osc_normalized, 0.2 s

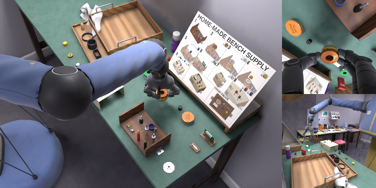R 873 -234 83, 16 21 -96, -90 43 -6, 48, tips 0 -35 176, 15 34 177, -15 35 178. Base. Camera 608 -993 1159, 13 58 -80, 98 -22 0

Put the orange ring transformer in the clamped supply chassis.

[-0.142, -0.094, 0.135, -0.086, -0.093, 0.278, 0.57, 0.000, 0.000, 0.000, 0.000, 0.000, 0.000, 0.000, 0.000, 0.000, 0.000, 0.000, 0.000]
